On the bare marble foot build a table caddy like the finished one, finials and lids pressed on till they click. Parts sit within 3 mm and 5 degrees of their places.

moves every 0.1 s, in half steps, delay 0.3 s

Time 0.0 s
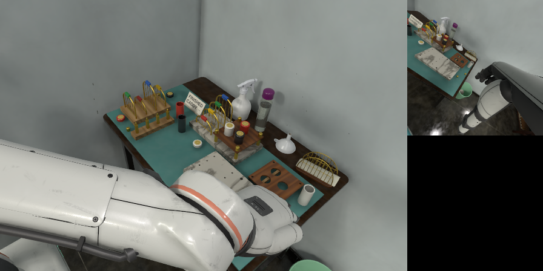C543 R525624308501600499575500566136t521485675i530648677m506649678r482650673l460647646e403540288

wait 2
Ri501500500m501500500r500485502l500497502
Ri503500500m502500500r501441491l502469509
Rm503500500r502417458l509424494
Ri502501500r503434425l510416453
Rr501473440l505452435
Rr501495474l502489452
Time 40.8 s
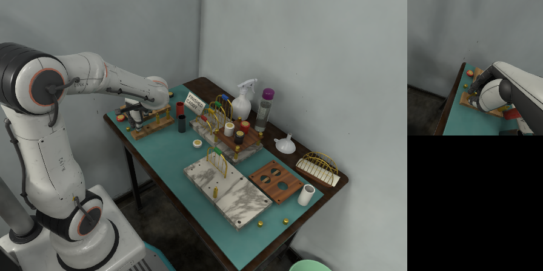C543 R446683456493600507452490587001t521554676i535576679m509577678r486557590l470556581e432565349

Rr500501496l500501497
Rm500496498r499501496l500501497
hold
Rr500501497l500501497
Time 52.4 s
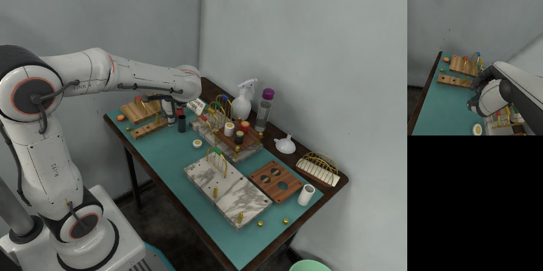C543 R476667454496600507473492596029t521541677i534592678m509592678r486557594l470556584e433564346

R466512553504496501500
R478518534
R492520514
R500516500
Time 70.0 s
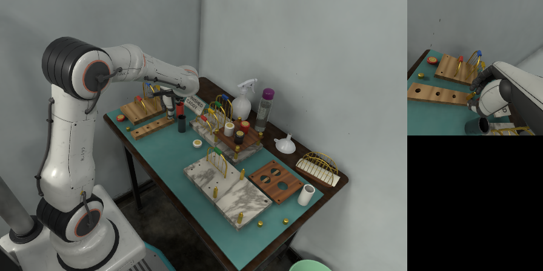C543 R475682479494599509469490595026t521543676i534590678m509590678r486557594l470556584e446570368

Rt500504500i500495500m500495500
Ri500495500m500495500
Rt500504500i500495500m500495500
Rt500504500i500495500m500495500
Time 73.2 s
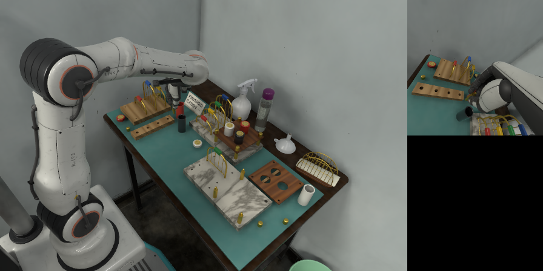C543 R485662467495599510471489595002t521554676i534579678m509575677r486561579l469559572e442567357

R568480423
R569484422496502499500
R566488422496504499500
R566490422497504500500
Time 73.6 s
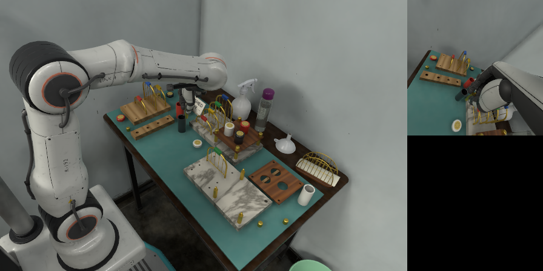C543 R500657451496599510473489596001t521554676i534579678m509575677r486561579l469559572e441566351

R569492419497504500500
R570496420
R569498422497502498500
R566500422497504498500
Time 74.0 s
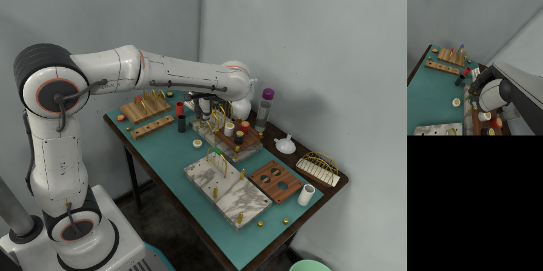C543 R514654434496599510476490597001t521554676i534579678m509575677r486561579l469559572e443566349

R567502421
R569506419497504500500
R569508422497504500500
R566510422498504499500
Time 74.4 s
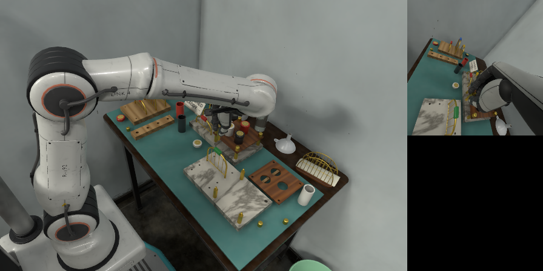C543 R529654417497600509478490597001t521554676i534579678m509575677r486561579l469559572e449567348

R566514422497504498500
R566518422
R566522422498504499500t503511497i498490497m500498500
R564528425498504499500
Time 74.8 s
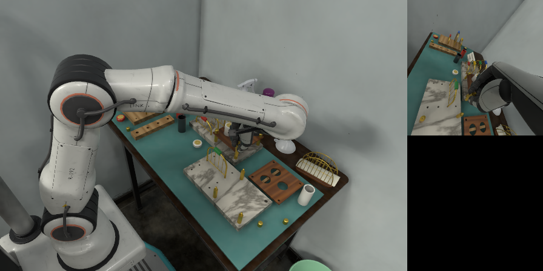C543 R543656401498600509481491598001t521554676i534579678m509575677r486561579l469559572e458569346

R560534430
R553544435498502499500
R545550446498504499500
R528552464
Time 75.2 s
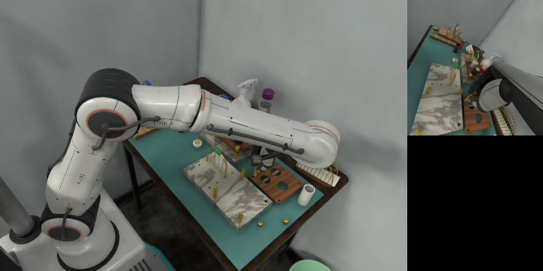C543 R557662385498600508483491598001t521554676i534578679m509575678r486561579l469559572e470574343

R515550481
R503538492
R498524499
R496510502
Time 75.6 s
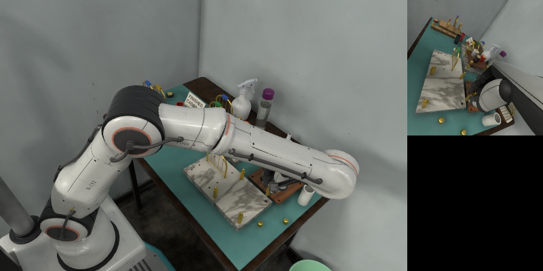C543 R565674376498600508485492598001t521554676i534578679m509575678r486561579l469559572e478580340

Rt503507498i498492497m500500499
Rt503508497
Rt503507498
Rm500499500
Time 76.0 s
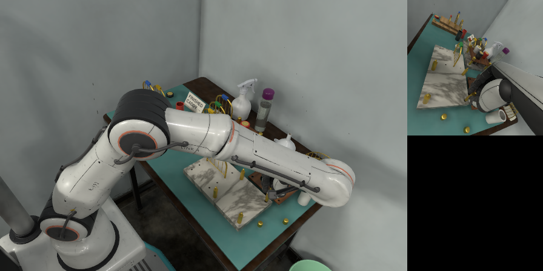C543 R565677376499600508485492599002t521554676i534578679m509575678r486561579l469559572e479580340

hold
R497498500t503509497
hold
hold
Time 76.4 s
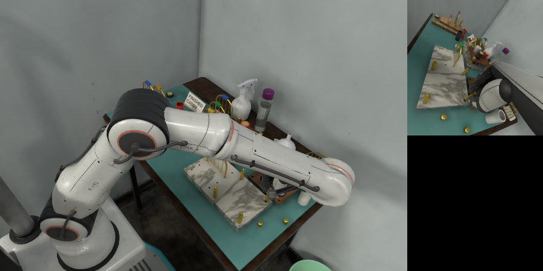C543 R565677376499600508485492599002t521553676i534578678m509575677r486561579l469559572e479580340

R497498500
Rt503509497
Rt503510497
Ri498491497
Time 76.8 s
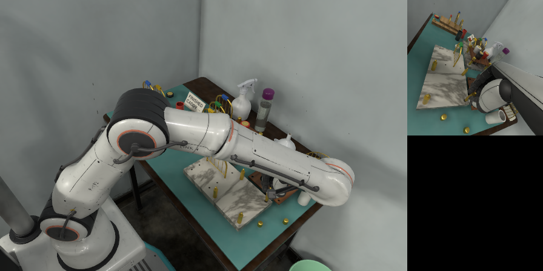C543 R564677376499600508485492599002t522553676i534578678m509575677r486561579l469559572e479580340

hold
hold
Rt504511497i497491496
Rm500499500
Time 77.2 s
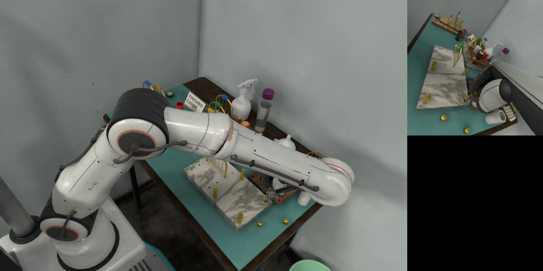C543 R564677376499600508485492599002t522554676i535578679m509575677r486561579l469559572e479580340

hold
hold
R498500499502500501500i498490496
R500502497503500502500
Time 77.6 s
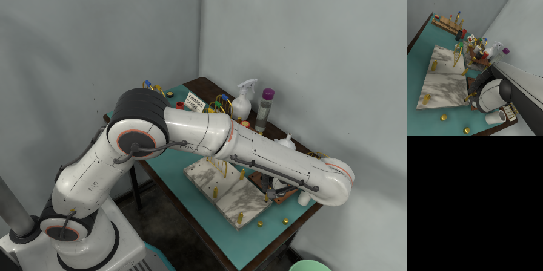C543 R564677376499600508485492599002t522554676i534578678m509575678r486561579l469559572e479580340

R500502497503500502500
R500502497
R498506499
R497508500
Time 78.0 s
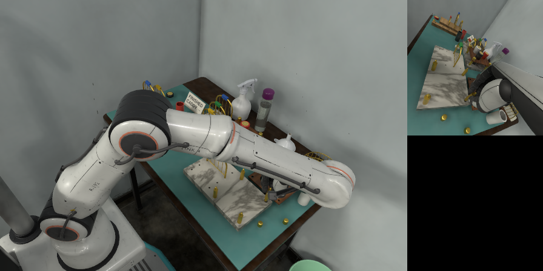C543 R565678376497600509485490598001t522554676i534578678m509575678r486561579l469559572e480581340

R497504500
hold
hold
R498504499t503509497i497491497
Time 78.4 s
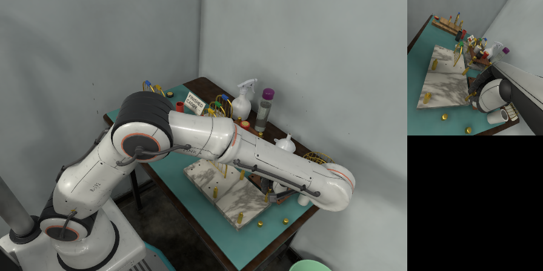C543 R565679376497600509485490598001t522554676i534578678m509575678r486561579l469559572e481581340

R498512499t503507498i498493498
R497514500t503506498
R497510500i498494498m500500499
R497504500t503505499
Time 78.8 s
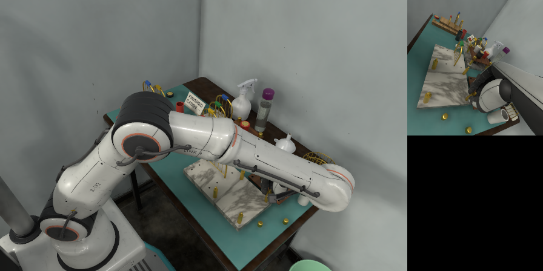C543 R565681376497600509485490598002t522554676i534579678m509575678r486561579l469559572e481581340

Rt502505499m500501500r500500501l501500501
Rl501499502
Ri499495498r500500502
Rt501503499i499496498
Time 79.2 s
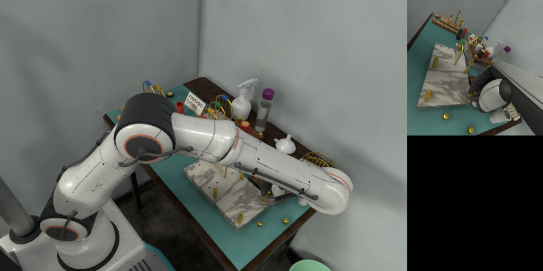C543 R564682376497600509485490598002t522553676i534579678m509575677r486561580l469559572e482582340

R498498499t500501500i500499500r500500499l500501500
Rt500499500i500501500l500501499
R499496502t500498500m500501500
Rt500498500i499502500m500502500
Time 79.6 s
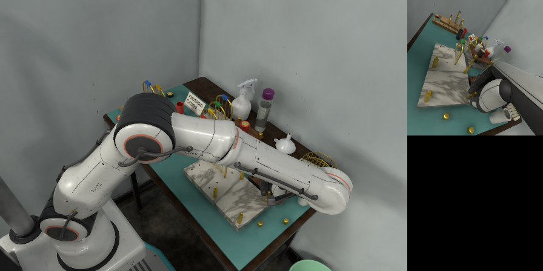C543 R564682376497600509485490598003t522553676i534579678m509576677r486560581l469559574e482582340

Rt500497500i499502500m500503500
Rt500495500i500507500m500509500r500499502l500499502
R497498500t500490500i500511499m500514500r500500505
Rt500493500i500508499r500499505l501497505
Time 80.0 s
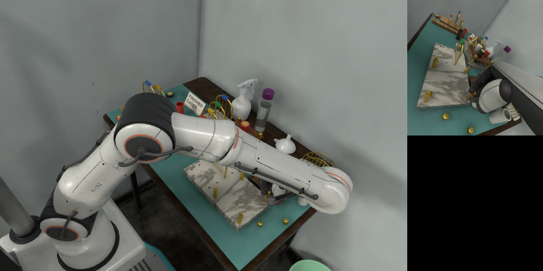C543 R565682376497600509485490598008t522550676i533582679m509578677r486560580l469559573e482582340

Ri500504500r500496506l502496506
Rt500499500r500497506
R497490500r500498505l501499504
R497476500
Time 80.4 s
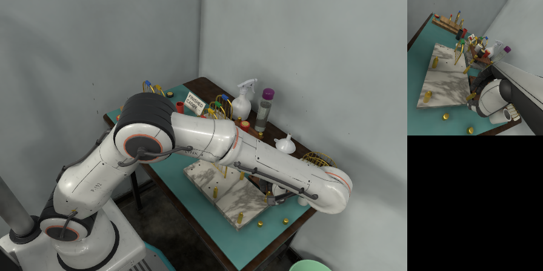C543 R564682376497600509485490598028t522542676i533592678m509591677r486558587l470556578e482582340

R501460506500498500500t500494500i500505500m500506500r500500502l500500502
R505450514498494499500t500488500i500511500m500511500r500501502l500500502
R508454529497486498500t500484500i500515500m500515500l500501502
R511468547496476499500t500483500i500517500m500516500
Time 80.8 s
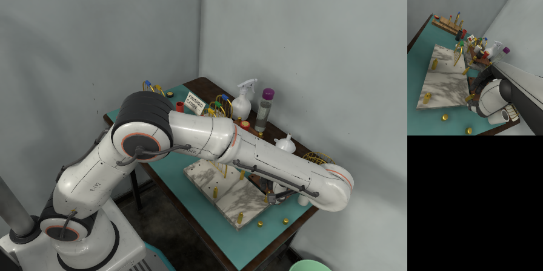C543 R564678377497600510485490598032t522540676i533593678m509593677r486556592l470555582e480581340

R514486560496470499500t500483500i500517500m500517500
R516498564496470499500t500484500i500516500m500516500
R516508561495472496500
R516514561497470495500
